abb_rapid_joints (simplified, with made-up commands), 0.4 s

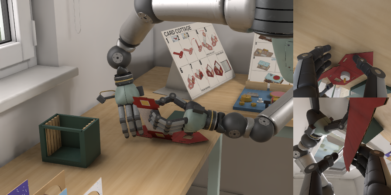R joints 20 23 -87 100 51 3 -108, 476 105 126, 78 59 21, -35 69 -64, 27, tips 0 -19 142, 23 27 145, 0 26 145, -23 25 145. L joints 91 -4 -134 46 -67 42 -89, 587 80 27, -27 2 -96, 60 -78 -18, 55, tips 0 37 145, 23 -36 147, 0 -36 147, -23 -36 147. Torso joints 725. Base. Camera -248 1003 550, 61 -72 -32, -77 -64 -1
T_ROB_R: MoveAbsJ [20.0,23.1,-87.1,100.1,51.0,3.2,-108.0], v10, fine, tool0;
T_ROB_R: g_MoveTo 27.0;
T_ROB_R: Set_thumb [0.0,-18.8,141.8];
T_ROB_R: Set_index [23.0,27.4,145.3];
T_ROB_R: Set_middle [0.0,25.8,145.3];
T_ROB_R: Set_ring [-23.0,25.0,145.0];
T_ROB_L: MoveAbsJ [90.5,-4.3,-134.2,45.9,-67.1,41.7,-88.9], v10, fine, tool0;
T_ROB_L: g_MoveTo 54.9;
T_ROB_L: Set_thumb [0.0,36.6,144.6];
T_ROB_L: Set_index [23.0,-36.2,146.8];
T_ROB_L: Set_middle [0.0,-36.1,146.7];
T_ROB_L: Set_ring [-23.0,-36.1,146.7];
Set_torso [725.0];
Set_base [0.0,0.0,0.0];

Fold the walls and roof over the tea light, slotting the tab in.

T_ROB_R: MoveAbsJ [16.4,20.4,-84.0,100.2,55.3,7.5,-100.8], v80, fine, tool0;
T_ROB_R: g_MoveTo 8.5;
T_ROB_R: Set_thumb [0.0,-10.4,140.4];
T_ROB_R: Set_index [23.0,18.6,144.9];
T_ROB_R: Set_middle [0.0,16.5,144.9];
T_ROB_R: Set_ring [-23.0,16.1,144.7];
T_ROB_L: MoveAbsJ [89.5,-5.8,-136.1,43.5,-67.4,43.3,-89.3], v30, fine, tool0;
T_ROB_L: g_MoveTo 67.9;
T_ROB_L: Set_thumb [0.0,49.5,145.5];
T_ROB_L: Set_index [23.0,-36.2,146.9];
T_ROB_L: Set_middle [0.0,-36.4,147.1];
T_ROB_L: Set_ring [-23.0,-36.3,146.8];
Set_base [0.0,-0.1,0.0];
